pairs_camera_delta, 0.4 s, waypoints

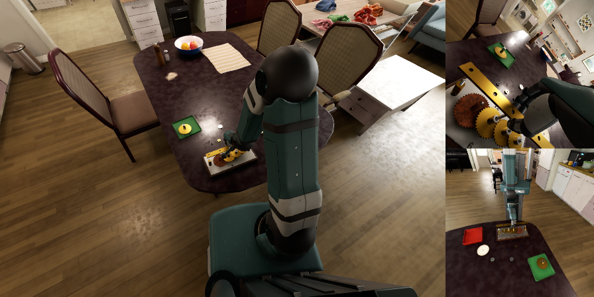R 39 -11 871, 9 48 87, -40 -79 47, 18, tips 15 29 124, 24 62 125, 6 63 125. Base. Camera 863, 0 -54 -84

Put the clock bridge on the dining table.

position x=+3 y=-49 z=+20 rotation rx=-0.1 ry=+1.1 rz=+1.7 grip=-15 thumb thumb_x=+2 thumb_y=+21 thumb_z=-7 index index_x=-2 index_y=-11 index_z=-4 middle middle_x=-1 middle_y=-10 middle_z=-4 | base forward=+0 left=+0 turn_left=+0.0
